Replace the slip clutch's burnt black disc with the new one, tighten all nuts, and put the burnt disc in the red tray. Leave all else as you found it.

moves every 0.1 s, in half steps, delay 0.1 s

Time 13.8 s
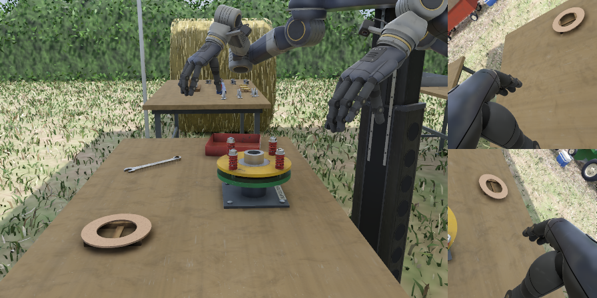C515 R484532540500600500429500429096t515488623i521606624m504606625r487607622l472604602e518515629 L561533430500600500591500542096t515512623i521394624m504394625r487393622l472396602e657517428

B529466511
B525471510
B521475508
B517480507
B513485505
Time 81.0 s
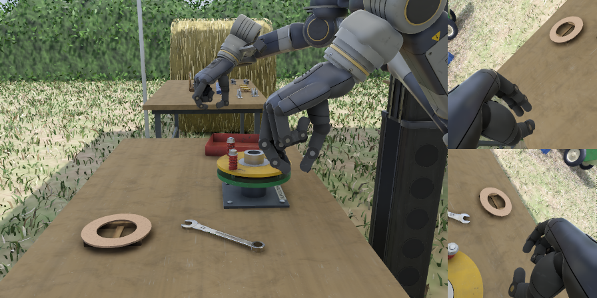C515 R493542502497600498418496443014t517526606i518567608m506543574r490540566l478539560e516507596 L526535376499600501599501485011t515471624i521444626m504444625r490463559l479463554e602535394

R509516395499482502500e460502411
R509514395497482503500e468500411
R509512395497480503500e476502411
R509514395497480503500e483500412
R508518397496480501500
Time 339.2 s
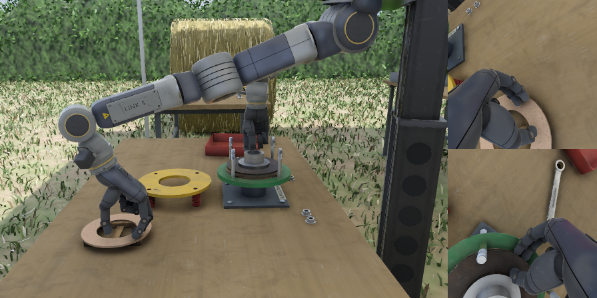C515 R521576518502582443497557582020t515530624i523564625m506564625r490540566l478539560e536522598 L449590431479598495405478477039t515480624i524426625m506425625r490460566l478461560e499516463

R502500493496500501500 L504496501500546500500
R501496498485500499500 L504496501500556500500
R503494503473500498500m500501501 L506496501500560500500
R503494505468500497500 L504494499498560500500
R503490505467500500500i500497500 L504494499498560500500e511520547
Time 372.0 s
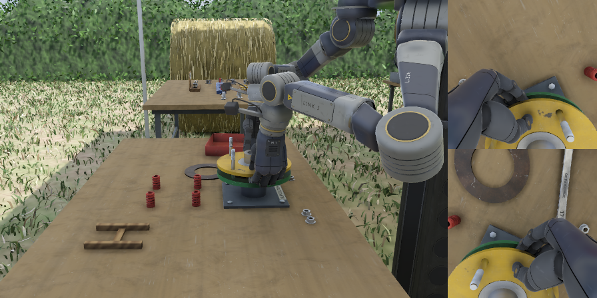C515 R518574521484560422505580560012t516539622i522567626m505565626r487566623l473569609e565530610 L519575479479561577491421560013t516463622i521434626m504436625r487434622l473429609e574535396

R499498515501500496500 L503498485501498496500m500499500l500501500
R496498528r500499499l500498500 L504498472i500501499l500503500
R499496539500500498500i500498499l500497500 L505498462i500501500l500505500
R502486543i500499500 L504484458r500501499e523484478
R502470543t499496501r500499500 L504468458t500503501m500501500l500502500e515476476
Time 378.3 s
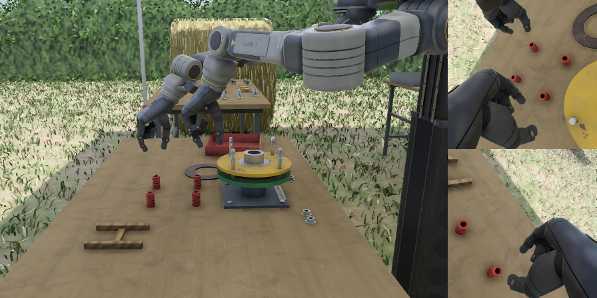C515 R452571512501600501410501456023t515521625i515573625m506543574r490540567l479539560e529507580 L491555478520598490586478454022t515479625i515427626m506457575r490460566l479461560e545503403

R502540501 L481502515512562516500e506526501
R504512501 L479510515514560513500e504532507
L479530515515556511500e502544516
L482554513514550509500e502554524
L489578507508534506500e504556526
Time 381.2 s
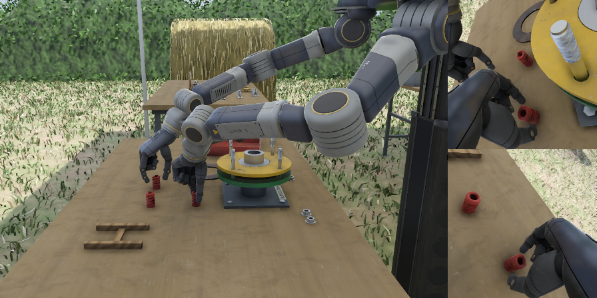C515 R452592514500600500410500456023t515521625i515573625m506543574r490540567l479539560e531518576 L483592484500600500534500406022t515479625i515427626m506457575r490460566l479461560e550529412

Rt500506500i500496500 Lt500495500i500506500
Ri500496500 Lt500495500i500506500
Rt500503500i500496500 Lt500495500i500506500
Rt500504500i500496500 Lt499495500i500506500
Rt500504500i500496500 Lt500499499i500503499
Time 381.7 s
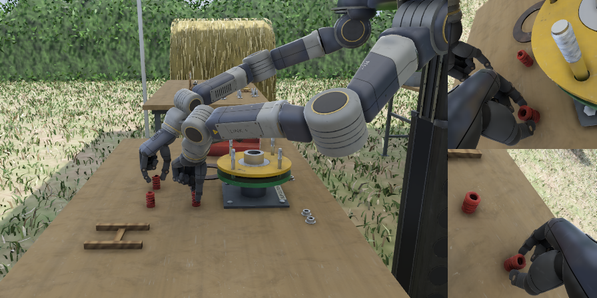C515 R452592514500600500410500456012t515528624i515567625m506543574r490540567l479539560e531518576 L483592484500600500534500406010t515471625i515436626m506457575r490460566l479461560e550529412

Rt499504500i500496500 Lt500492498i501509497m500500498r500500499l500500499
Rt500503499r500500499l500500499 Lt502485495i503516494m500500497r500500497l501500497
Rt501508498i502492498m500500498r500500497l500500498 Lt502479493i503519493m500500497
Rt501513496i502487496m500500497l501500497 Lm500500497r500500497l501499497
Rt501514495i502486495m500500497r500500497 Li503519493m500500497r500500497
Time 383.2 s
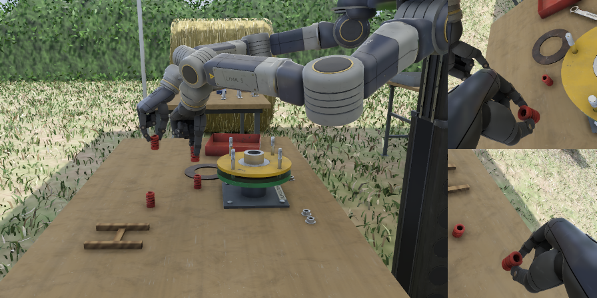C515 R452559514500600500410500456004t516534624i516562625m507544564r490541557l478541552e529502583 L483559484500600500534500406007t515469624i515438625m507456563r490459557l478459552e546514405

R585448502500496500500r499502499e520470549 L585448504500486500500e529480460
R606474503500496500500t502517494i503482494e525482552 L606474505500484500500r500498499e542494455
R616492503500496500500e529494551 L614490505500482498500e543498459
R618500502500496498500e529500544 L617498507501482498500e543500465
R616502503500496498500e528500538 L615500507502482500500e542500469
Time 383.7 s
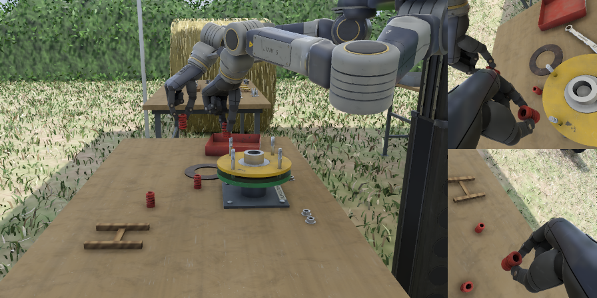C515 R475546514499600500411499454004t516534624i516561625m507545563r490543556l478542551e536495596 L506547484499600499546500411008t516469624i515438625m507455563r490457556l478458551e555508394

R614502503500496498500e527502535 L615500507500482498500
R608504503500496498500e524504529 L609502506500484498500
R581516501500496498500e514508513 L580516505500488500500
R547528499 L548528503500494498500
R520520497 L519520504500498498500
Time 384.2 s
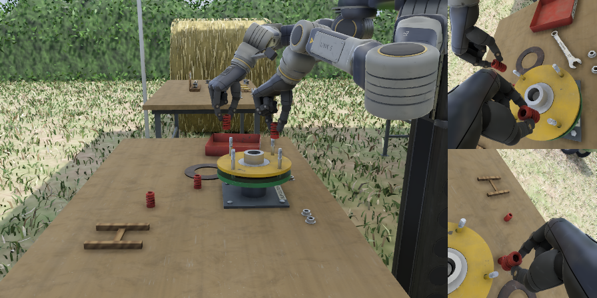C515 R504548514499600500413499451004t516534624i516561625m507545563r490543556l478542551e542495605 L534548486499600500559501420008t516469624i515438625m507455563r490457555l478458551e564510388

R506506499 L504506501
hold
hold
hold
hold
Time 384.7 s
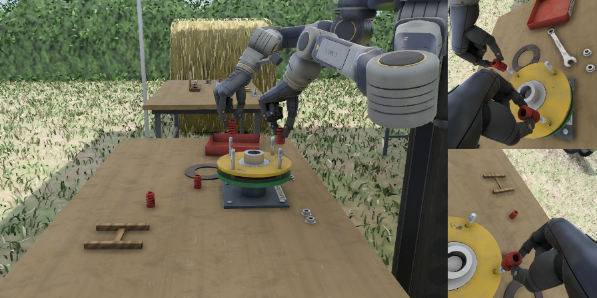C515 R506551514500600500413500450004t516534624i516561625m507545563r490543556l478542551e543497605 L537551486500600500560500420008t516469624i515438625m507455563r490457555l478458551e565512388

R499510504507500504500 L502510500
R498520507514500507500 L502522500
R499526504510500506500 L502526500
R502530501 L502530500
R504540501t503518494 L502542501
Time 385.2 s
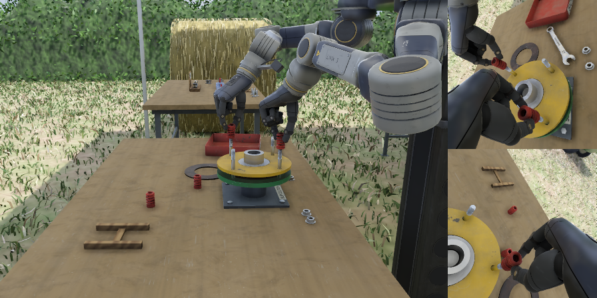C515 R505554515497600506413500450004t516534624i516561625m507545563r490543556l478542551e541497604 L537555486500600500560500420008t516469624i515438625m507455563r490457555l478458551e566514388

R502550501e503528497 L502550501
R502548500e503526497 L502544500
R503536497e501520496 L504532499
R505518497 L504516499
hold
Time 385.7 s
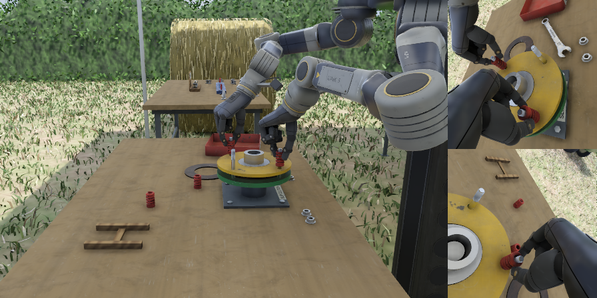C515 R505566516497600506413500450004t515534624i516561625m507545563r490543556l478542551e542504603 L537566486500600500560500420008t515469624i515438625m507455563r490457555l478458551e571520389

hold
Rt504514495i501487495 Lt501485496i502514496
Rt501505499i500496499 Lt500495499i501505499
R503498497t500499500i501501500 Lt500501500i500499500
Rt500498500i501502500 Lt500502500i500499500
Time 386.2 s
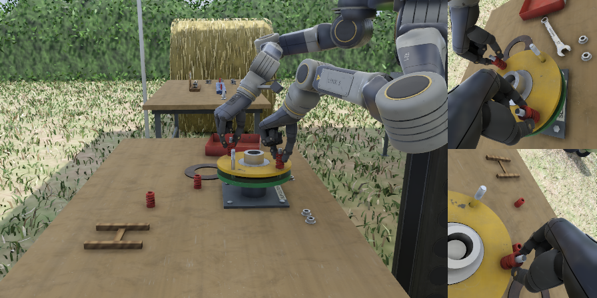C515 R505567516496600506413500450005t515533624i515561625m507545563r490543556l478542551e542505603 L537567486500600500560500420008t515470624i515437626m507455563r490457555l478458551e571521389

Rt500497500i500503500 Lt500503500i500498500
Rt501497500i500504500 Lt500504500i500497500
Rt501489500i499509500m500499505r500498504l501498503 Lt500507500i500492500m500502503r500502504l500502504
Rt501491500m500500506r500499504l500499503 Lm500501507l500501503
Rm500500506r500498507l500498505 Lm500501509r500502507l501502505
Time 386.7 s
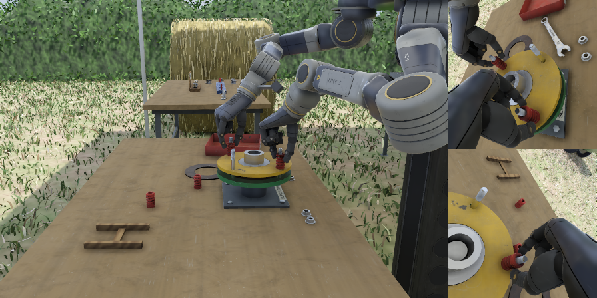C515 R505567515497600506413500450014t514527624i516568625m507544564r490542557l478541552e542505603 L537567486500600500560500420016t515475624i515432626m507456564r490457556l478459552e571521389

Rm499500506l500500503 Lr500501504l501500503
Rr500499505l500500503 Lm499500504l500500503
Rm500500503r500500502l501500502 Lr500500502l500500502
Rr500500502 Lr500500502
Rm500500501 Lr500500502l501500501
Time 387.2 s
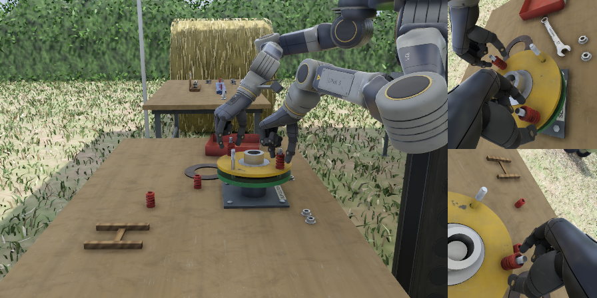C515 R505567515497600506413500450023t515521624i515573625m506544573r490540565l478540558e542505603 L537567486500600500560500420022t515479624i515427626m506457573r490459564l478460558e571521388

R502494500500498500500l500499501 L500496500r500500502l501500501
R496470499500494500500 L496472501500498500500
R487446499500486500500 L488448501500496500500l500501501
R469448499497468497500l501500501 L458446498500492500500
R450462498497450495500e505450511 L427458497500486500500e458470512
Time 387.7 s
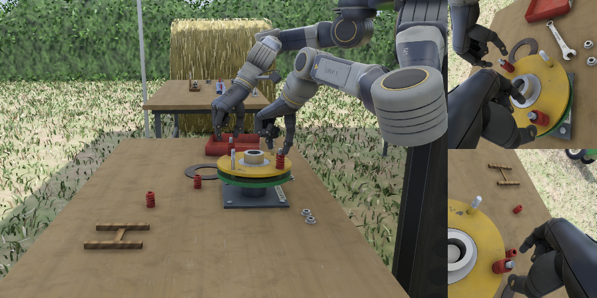C515 R503559515497600506418501443023t515521624i515573625m506544574r490540566l478539559e542500604 L534559486500600500562500421022t515479624i515427626m506457574r490460566l479461559e568518389

R440480498495444497500e496458499 L411476497500484500500e459476516
R439494496495444497500 L406492496500482500500e462488522
R441514496497446497500 L402498495500482500500e463494525
R443538495497444497500 L396500495500480502500e460494530
R460566495497454497500 L389500494500478502500e457492533
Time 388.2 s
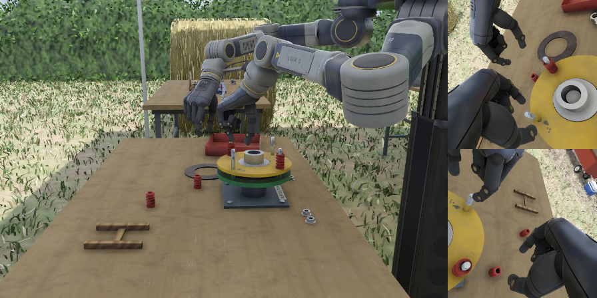C515 R486558514499600502457501410023t515521624i515573625m506544574r490540566l479539560e540495603 L508555485501600500574499433022t515479624i515427626m506457574r490460566l478461559e558513394

R481590496498476499500 L387498494500478502500e456492538
R496590501 L388498496500478502500e455490542
R502576501500498502500 L390498496500478502500e454486546
R504552501 L389500494499478502500
L387502494499480502500
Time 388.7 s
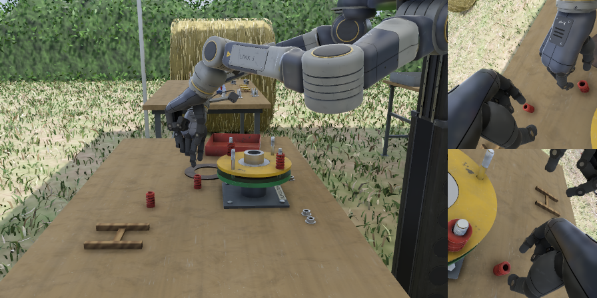C515 R482580514501600500472500404023t515521624i515573625m506544574r490540566l479539560e538512595 L476555484501600500586499450022t515479624i515427626m506457574r490460566l478461559e545510405

R502502500 L398518496500482502500
L417546496500484502500e471510557
L445574495499488502500e484522545
L477590497e497536532
L496588499e505540521
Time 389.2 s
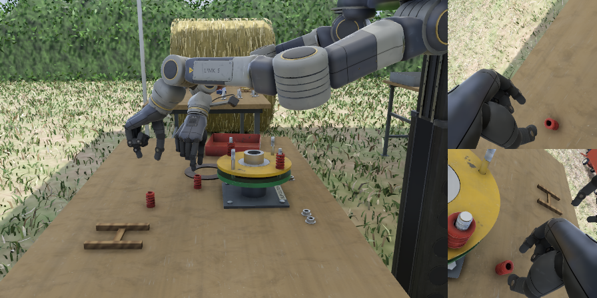C515 R482581514500600500472500404023t515521624i515573625m506544574r490540566l479539560e538514594 L453567483501600500593499462022t515479624i515427626m506457574r490460566l478461559e536511420

L504576499e506536517
L503550497
L504522499
hold
hold
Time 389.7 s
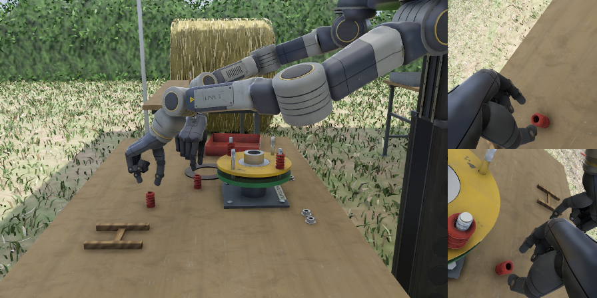C515 R482581514500600500472500404023t515521624i515573625m506544574r490540566l479539560e538514594 L453582483500600500593500462022t515479624i515427626m506457574r490460566l478461559e538519423

L502498500
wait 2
R502520501 L505518497
R500542502 L506540492
R500548500 L505546495
R502540500 L504540499
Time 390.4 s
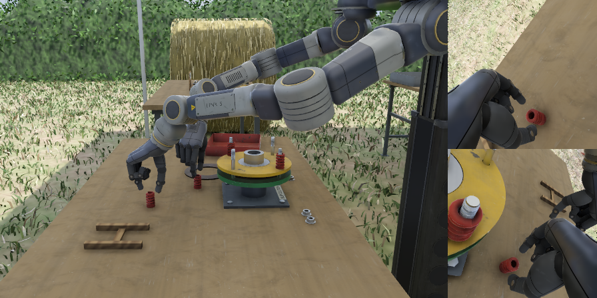C515 R482587514500600500472500404023t515521624i515573625m506544574r490540566l479539560e539517593 L453587482500600500593500462022t515479624i515427626m506457574r490460566l478461559e538521424

R502522501 L502522500
R502506501 L504506499
hold
hold
hold
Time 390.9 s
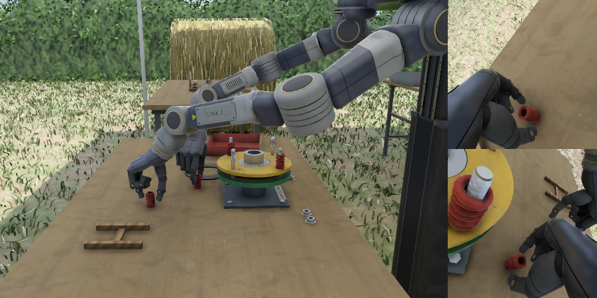C515 R482592514500600500472500404023t515521624i515573625m506544574r490540566l479539560e540520592 L453592482500600500593500462022t515479624i515427626m506457574r490460566l478461559e539524425

hold
hold
R501496498 L502498500
hold
R502498500
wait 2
Rt500505500i500496500 Lt500495500i500506500
hold
Ri500496500 Li500506500
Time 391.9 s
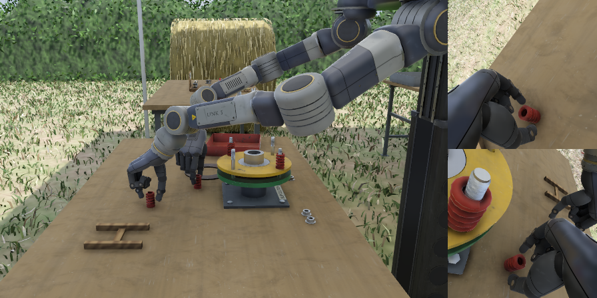C515 R481592514500600500472500404021t515522624i515572625m506544574r490540566l479539560e540520591 L453592482500600500593500462020t515478624i515428626m506457574r490460566l478461559e539524425

Rt500504500i500496500 Lt500496500i500506500
Ri500496500 Lt500496500i500506500
Rt500504500i500495500 Lt500496500i500507499
Rt500504500i500495500 Lt500496500i501507499
Rt500504500i500495500 Lt500496499i501506498
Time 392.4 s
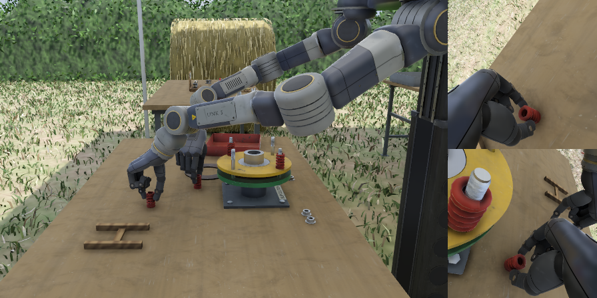C515 R481592514500600500472500404012t515528624i516566625m506544574r490540566l479539560e540520591 L453592482500600500593500462010t515472624i515437626m506457574r490460566l478461559e539524425

Rt500499500i500499500 Lt501488497i502512496m500500498r500500498l501500498
Rt501506498i501493498m500500499r500500499l500500499 Lt502481494i503518493m500500497r500500497
Rt501514496i502485495m500500497r500500497l500500497 Lt502479493i503519493m500500497r500500497l501499497
Rt502520493i503481493 Li503520493m500500497r500500497
R502482500m500500497r500500497l501501497e496488501 L502482500m500500497r500500497l501500498
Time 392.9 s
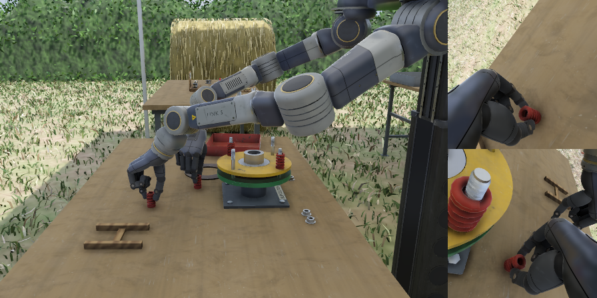C515 R481592514500600500472500404008t515530624i516562625m506544573r490540565l479539558e540520591 L453592482500600500593500462007t515470624i517439625m506457571r490460563l479461557e539524425

R502454500i503482493m500500497r500500497e494474508 L502454500i502520492m500500497r500500497l500500498
R502428500i503481493m500500497r500500497l501501498e491460513 L502428500m500500497r500500497l500500498
R502410501m500500497r500500497l500500498e492452516 L504410501e489460482
R504400499e491448514 L504400501m500500497r500499497l500499498e487454482
R504400499m500500497r500501497l500500498e493448512 L504400499e488454486
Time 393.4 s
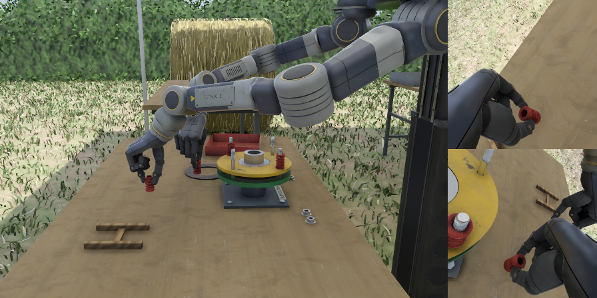C515 R481578514500600500472500404007t515531624i517562625m506544568r490540560l479540554e538512595 L453578482500600500593500462007t515470624i515440626m506457567r490460559l479460554e538517421

R506400501e494448510 L506402501e491456488
R513402501500502500500m500500497r500501498l500501498e499448513 L510402500t503480494m500499498r500499499l500499499e495456487
R537414499500506500500e510452522 L535412502e501464479
R570436501500510500500e524454537 L569434506500502500500e517478461
R597462503500514500500m500501499r500501499l500501499e536460547 L596460505500504500500t503480493r499499499l500500499e526490453
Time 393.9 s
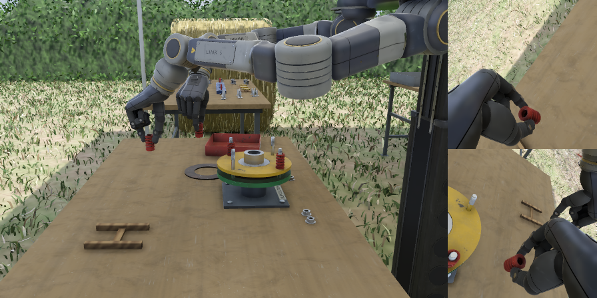C515 R485551514500600500470500405007t515531624i517562625m506544564r490541557l478541552e539497600 L457552482500600500593500462008t515471624i515440625m506456563r490458557l478459552e537506416

R613484506500518500500e540464546 L611484506500504500500e532504453
R616496505500518498500e541464540 L617498507500504498500e535512457
R616500503500518498500r499502499e537466532 L617502507500504498500e534510461
R616502503500518498500e533472525 L615502507501504498500e533508465
R616500503500518498500e528480520 L613502507501504498500e529510474
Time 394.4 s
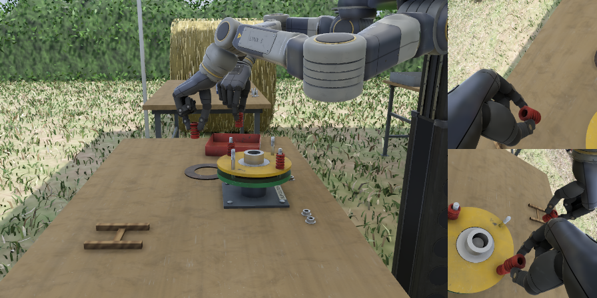C515 R514546515499600500455500410007t515531624i517562625m506545563r490542556l478542551e550486612 L486546483499600500591501459008t516471624i516440625m506455563r490457556l478458551e546506403

R596508503500514498500e515496513 L595510508500504498500e522512480
R562524501500510500500e503516505 L563524505
R533524500e498520500 L532526503500502498500
R512512499 L511514503
hold
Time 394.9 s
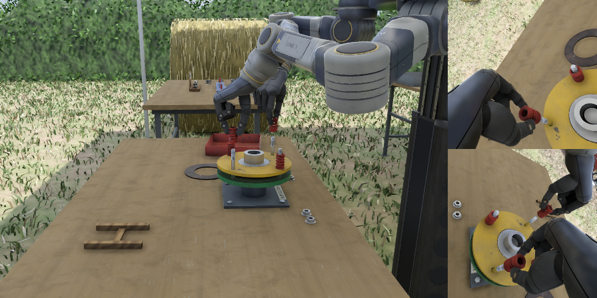C515 R535550516499600500446500416007t515531624i517562625m506545563r489543556l478542551e554486615 L507550485500600500590500457008t516471624i516440625m506455563r490457556l478459551e551509397

hold
L504498499
Rt503519494
hold
R502500500 L501500498
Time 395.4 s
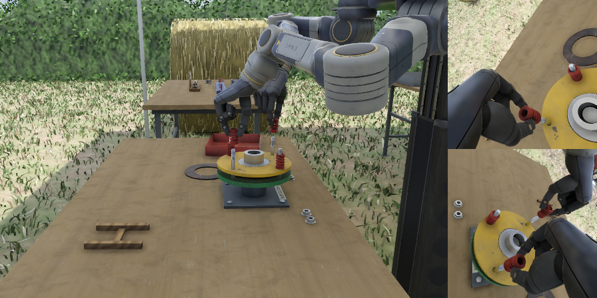C515 R536551516500600500446500416007t515531624i517562625m506545563r489543556l478542551e554486615 L507551485500600500590500456008t516471624i516440625m506455563r490457556l478459551e551510398

L501502498
hold
hold
hold
R502510500 L500508500
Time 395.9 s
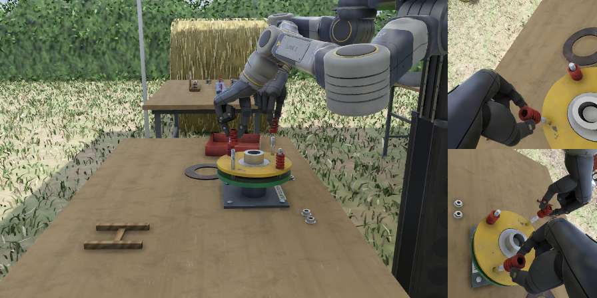C515 R536551516500600500446500416007t516531624i517562625m506545563r489543556l478542551e554486615 L507551485500600500590500456008t516471624i516440625m506455563r490457556l478459551e552510397

R501522498 L498520499t501480494m500499500r500499500
R501526498 L500528498
R502530500 L500530500
R502542500 L502540500
R502550500 L502548500e511522502
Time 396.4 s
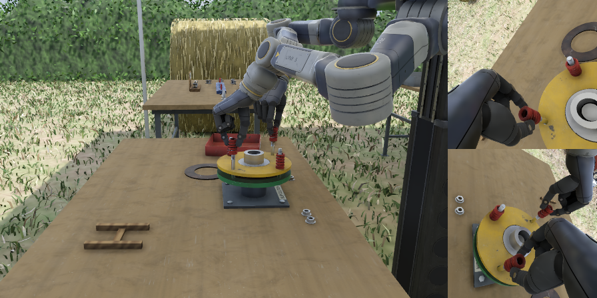C515 R535558515500600500446500416008t516531624i517562625m506545563r489543556l478542551e553492615 L506558484500600500590499456008t515471624i516440625m506455563r490457556l478459551e553513398

R502544500 L502544500e509518502
R504532499 L502534501e507516502
R504516499 L504518499
hold
hold
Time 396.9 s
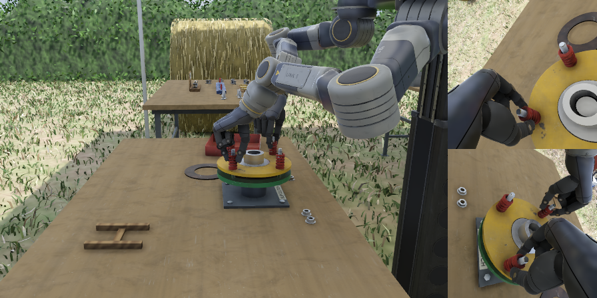C515 R535567515500600500446500416007t516531624i517562625m506545563r489543556l478542551e554500615 L506567484500600500590500456008t515471624i516440625m506455563r490457556l478459551e556518398

hold
R502500500t502514496i501486495 Lt502484495i503514495
Rt501505499i500495499 Lt501495499i501505499
Rt500499500i500501500 Lt500501500i500499500
Rt500498500i501502500 Lt500502500i499498500
Rt500497500i501503500 Lt500503500i499497500
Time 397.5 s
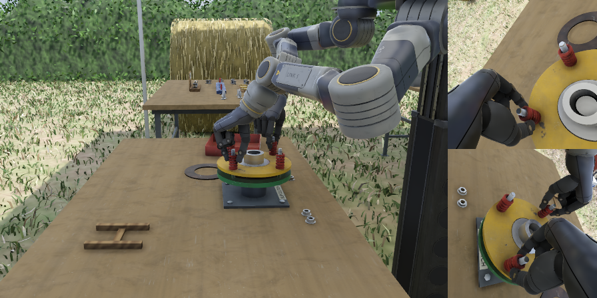C515 R535567515500600500446500416009t516530624i516563625m506545563r489543556l478542551e554500615 L506567484500600500590500456010t515472624i516439626m506455563r490457556l478459551e556518398

R502498500t500496500i500504500 Lt500504500i499496500
Rt500493500i500507500m500499505r500498504l501498503 Lt500508500i499490500m500502503r500502503l501501504
Ri499506500m500499506r500499503l501497505 Lt500505500m500501504r500501503l500501503
Ri499504500m500500506r500498506l500499503 L502498501m500500505r500502506l501502505
Ri499502500m500500506r500500504l500499505 Lm500500506r500501503l500501503
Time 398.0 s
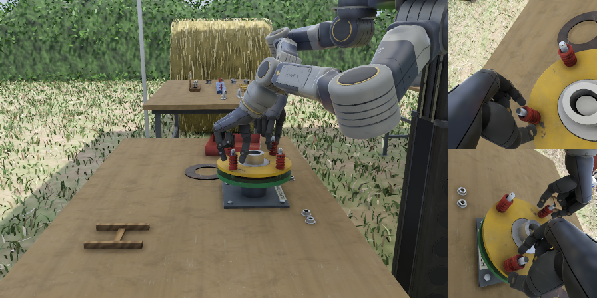C515 R535567515500600500446500416020t515522624i516571625m506544567r490542559l478540554e554500615 L506567484500600500590500456022t515479624i515429626m506456566r490458558l478459553e556518398

Rm500500505r500500504 Lm500500503l500500503
Rr500500502l501499504 Lm500500502r500500502l500500503
Rm500500502r500500502l501500502 Lm500500502r500499503l501500502
Lr500500502
R502496500r500500501 L502496500t500499500m500500502r500500502l501500501
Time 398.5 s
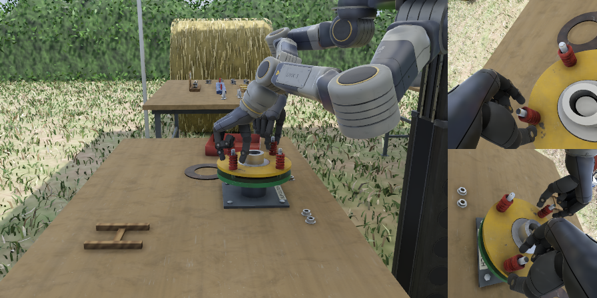C515 R535567515500600500446500416022t515521624i515573625m506544574r490541564l479539559e554500615 L506567484500600500590500456023t515480624i515427626m506456571r490459563l478461558e556518398

R502480500r500499501 L502478500m500500502
R502460501 L502458500m500500502r500501501
R502440501e494440499 L502440500r500501501
R502430500 L502430500m500500501
R503438497 L502438501e484462500
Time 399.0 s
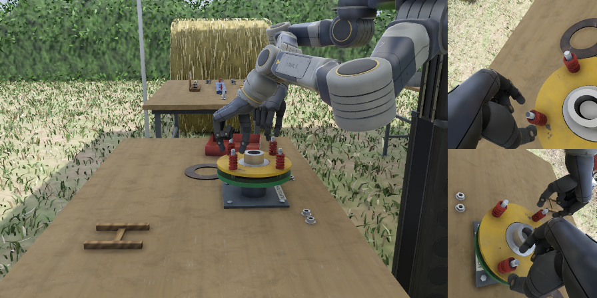C515 R535559516500600500446500416022t515521624i515573625m506544574r490540566l479539560e553493615 L506559484500600500590500456022t515479624i515427626m506456574r490460566l479461559e554514397

R504454499 L502454501
R504476499 L502474500
R502492500
hold
hold
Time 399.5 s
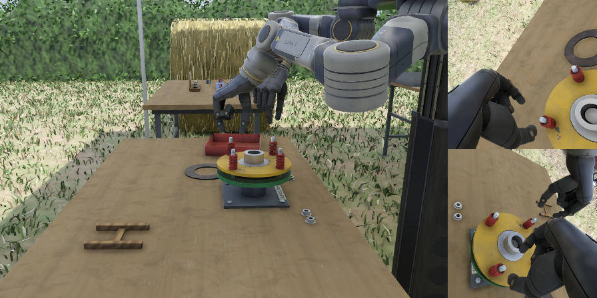C515 R536548515500600500446500416022t515521624i515573625m506544574r490540566l479539560e553484615 L506548484500600500590500456022t515479624i515427626m506457574r490460566l479461559e551508397

hold
hold
B496500500
B484499500
B472499500
B469499500
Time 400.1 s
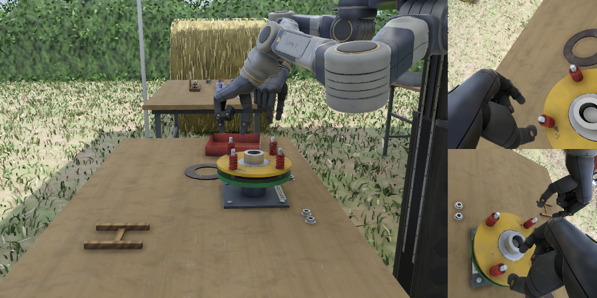C515 R537549515500600500446500416022t515521624i515573625m506544574r490540566l479539560e556484615 L508549484501600500590499456022t515479624i515427626m506457574r490460566l479461559e554508398

B478499500
R500500500
hold
hold
hold
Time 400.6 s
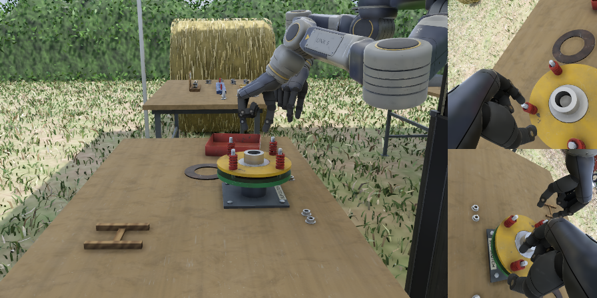C515 R549548517499600500446500416022t515521624i515573625m506544574r490540566l479539560e566484616 L520548485500600500590500456022t515479624i515427626m506457574r490460566l479461559e564508398

hold
hold
hold
hold
hold
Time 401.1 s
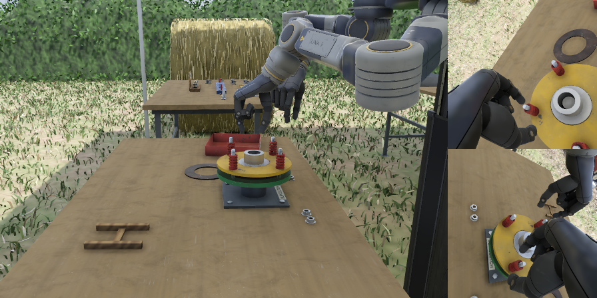C515 R548548516499600500446500416022t515521624i515573625m506544574r490540566l479539560e565484616 L519548485500600500590500456022t515479624i515427626m506457574r490460566l479461559e563508398

hold
R496506526500516500500t500502500i500498500 L527504477500498500500t500499500i500502500
R490514554500534500500t500507499i500493499m500500498r500500499l500500499 L557510453
R487520573500548500500t500502500i500497500m499500500r501500500l501500500 L577514436500496502500
R483530582500556500500t499499500i499501500m500500501r500500501 L585520428500496500500e609514439
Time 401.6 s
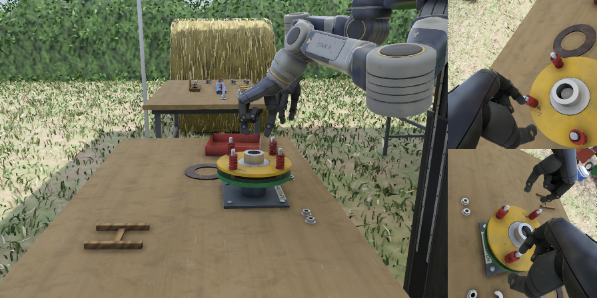C515 R545550522500600500436500424018t516524624i515570625m506544574r490540565l479539559e571486620 L523550480500600500590500457021t515478624i515428626m506457574r490460566l479461559e569510394

R486550578500552500500m500500501r500500501 L583532426500494500500e625510445
R497570564500542500500 L578548432500494500500
R508586543502528500500e552574510 L563574454500494498500
R518594524502514501500e546574501 L545596475500492498500
R520596516500508502500e548572494 L534608486500492498500
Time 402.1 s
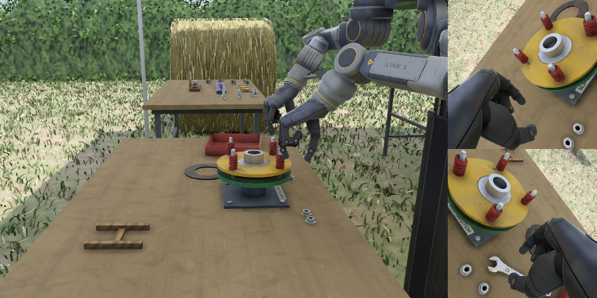C515 R544566541501600500410500457020t515523624i515571625m506544574r490540566l479539560e590502627 L544562462500600500593500462021t515478624i515428626m506457574r490460566l479461559e604516381

R522592513500506500500 L529608491500492500500
R519576512500504500500 L525594494498494500500
R516556508500504502500 L520572497498496500500
R509530504 L512540499
L506512499500498500500
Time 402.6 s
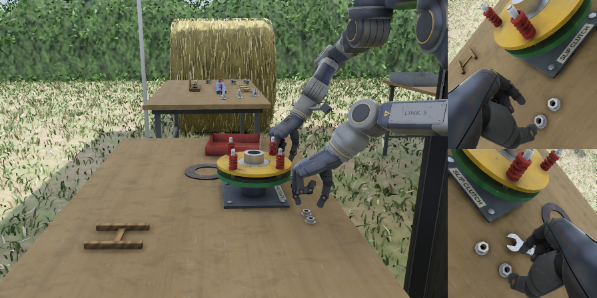C515 R549589544500600500407500462020t515523624i515571625m506544574r490540566l479539560e603518625 L551589460500600500595500468021t515478624i515428626m506457574r490460566l479461559e620527386

hold
hold
hold
hold
R505516503500506500500t500502500i500498500 L503514497500514500500t500498500i500504499
